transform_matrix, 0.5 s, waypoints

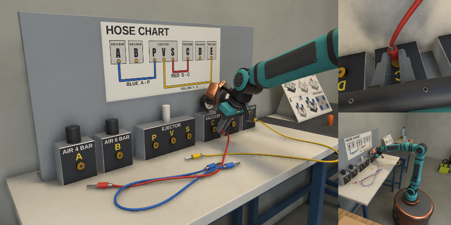R 713 -121 60, 52 1 -85, -2 100 0, 15. Camera 50 640 350, 77 -59 -22, -61 -79 -2
matrix: -0.851 -0.019 0.525 0.713 -0.015 1.000 0.013 -0.121 -0.525 0.003 -0.851 0.060; gripper: 0.015

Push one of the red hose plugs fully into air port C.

matrix: -0.735 -0.019 0.677 0.734 -0.012 1.000 0.015 -0.121 -0.677 0.003 -0.736 0.060; gripper: 0.000
